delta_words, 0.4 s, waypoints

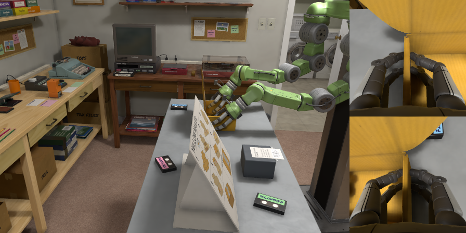R 208 605 1512, -63 77 -8, 1 11 99, 8, tips 18 -14 143, 18 10 142, -18 12 142, -18 -17 145. L 199 609 1303, -74 67 -1, 5 8 100, 3, tips 19 9 144, 18 -10 145, -18 -7 143, -18 11 144. Base. Camera 1522, 0 40 92, 100 -1 0

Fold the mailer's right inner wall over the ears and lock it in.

R right 2 down 2 near 5 tipaway 2 tipright 1 open 1t500499500i500501500m500501500r500499500 L right 1 down 7 tipnear 1 ccw 1 tipleft 2 close 3t500475484i500540471m500534475r500460472
